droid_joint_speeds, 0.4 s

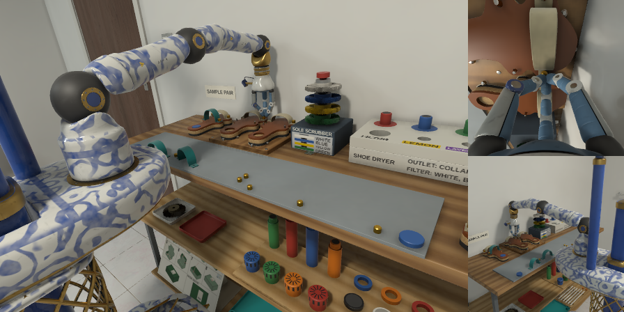R joints -5 71 -14 31 14 78 27, 715 10 76, 1 0 -100, 87 -49 1, 0, tips 0 -7 146, 7 4 148, -7 4 148. Torso joints 542. Base. Camera -159 -640 370, 66 64 -40, 66 -74 -10

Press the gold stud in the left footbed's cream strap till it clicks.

[-0.01, 0.03, 0.01, 0.06, 0.00, -0.09, -0.01, 0.64, 0.000, 0.076, -0.061, -0.098, -0.055, -0.107, 0.096, -0.055, -0.106, -0.002, 0.000, 0.000, 0.000]
